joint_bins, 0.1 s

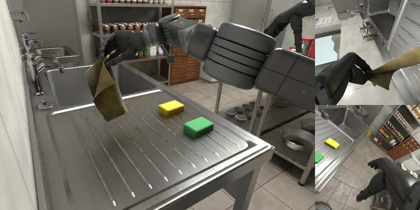R joints 128 17 -81 99 -93 98 -99, 438 8 1167, 0 0 -100, 100 0 0, 96, tips 15 -12 123, 21 106 124, 4 106 125, -13 107 122, -28 104 102. L joints -65 143 69 57 39 -77 14, 672 518 1116, -12 87 -48, -98 -17 -6, 1, tips 15 -38 124, 21 -53 126, 4 -54 125, -13 -48 121, -27 -50 109. Torso joints 241. Camera 66 716 1281, 76 -48 -44, -53 -85 2

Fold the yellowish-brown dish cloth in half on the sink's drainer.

128 128 128 128 128 128 128 255 128 128 128 128 128 128 128 128 128 128 128 128 128 128 128 134 120 119 143 120 138 139 0 128 128 128 128 128 128 128 128 128 128 128 128 128 128 128 128
